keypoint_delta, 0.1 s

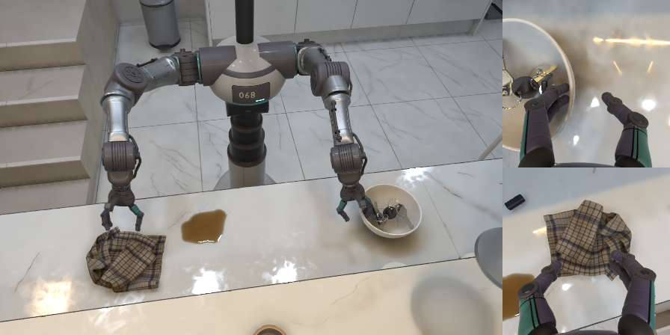R -290 761 437, -9 88 -46, -100 -6 7, 54, tips 0 -33 96, 8 32 97, -8 32 97. L 260 806 493, 27 91 -30, -96 23 -18, 35, tips 0 23 96, 8 -23 97, -8 -23 97. Camera 863, 0 78 62, 100 0 0

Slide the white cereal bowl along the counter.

R500500500504500499495500500t500500501i500500500m500500500 L488500498504500502496502501t500500500i500503499m500503500
